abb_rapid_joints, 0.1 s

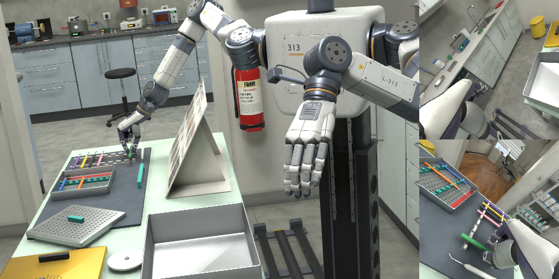R joints 63 135 -121 103 0 -8 113, 71 -719 47, 4 -5 -100, 56 -83 6, 0, tips 15 36 125, 16 56 126, 6 43 68, -9 40 60, -21 40 54. L joints 65 33 -46 102 42 -98 45, 614 165 248, 0 0 -100, -100 0 0, 96, tips 15 12 123, 21 -106 124, 4 -106 125, -13 -107 122, -28 -104 102. Torso joints 751. Base. Camera 1487 538 631, -80 -52 -30, -51 85 -11
T_ROB_R: MoveAbsJ [63.4,135.1,-121.1,103.4,0.1,-8.2,112.6], vmax, fine, tool0;
T_ROB_R: g_MoveTo 0.0;
T_ROB_R: Set_thumb [14.9,36.5,124.8];
T_ROB_R: Set_index [15.9,56.1,126.0];
T_ROB_R: Set_middle [6.5,43.4,67.8];
T_ROB_R: Set_ring [-9.4,39.8,60.3];
T_ROB_R: Set_little [-20.8,39.5,54.3];
T_ROB_L: MoveAbsJ [64.6,32.7,-45.6,102.4,42.2,-98.2,45.2], vmax, fine, tool0;
T_ROB_L: g_MoveTo 96.0;
T_ROB_L: Set_thumb [15.1,12.0,123.1];
T_ROB_L: Set_index [21.1,-105.7,124.2];
T_ROB_L: Set_middle [4.0,-106.2,125.3];
T_ROB_L: Set_ring [-12.5,-106.9,121.5];
T_ROB_L: Set_little [-28.1,-104.4,102.2];
Set_torso [750.8];
Set_base [0.0,0.0,0.0];

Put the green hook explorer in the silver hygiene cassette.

T_ROB_R: MoveAbsJ [57.0,133.2,-115.1,105.5,3.5,-9.9,113.6], vmax, fine, tool0;
T_ROB_R: Set_thumb [15.8,45.3,122.2];
T_ROB_R: Set_index [17.3,47.8,123.7];
T_ROB_R: Set_middle [6.5,43.4,65.2];
T_ROB_R: Set_ring [-9.9,40.3,59.1];
T_ROB_R: Set_little [-20.7,40.0,53.3];
T_ROB_L: MoveAbsJ [64.6,32.6,-45.6,102.2,42.2,-98.2,45.2], vmax, fine, tool0;
Set_base [0.0,0.1,0.0];
